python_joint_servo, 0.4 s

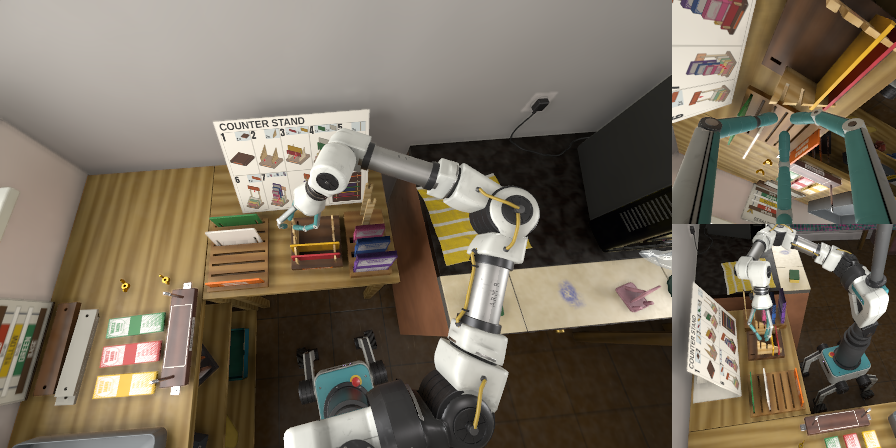R joints 124 35 -96 94 -65 70 66, 604 45 165, 6 43 -90, -99 16 1, 19, tips 0 -16 200, 14 8 199, -13 8 199. Torso joints 147. Camera 289 -20 890, 36 -8 -93, -23 -97 0
arm.servo_j([2.171, 0.609, -1.677, 1.633, -1.128, 1.216, 1.148])
arm.gripper.move(0.019)
arm.move_thumb(0.000, -0.016, 0.200)
arm.move_index(0.014, 0.008, 0.199)
arm.move_middle(-0.013, 0.008, 0.199)
torso.move(0.147)

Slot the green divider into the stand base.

arm.servo_j([2.145, 0.307, -1.665, 1.256, -1.094, 1.249, 1.061])
arm.move_index(0.014, 0.009, 0.199)
torso.move(0.148)
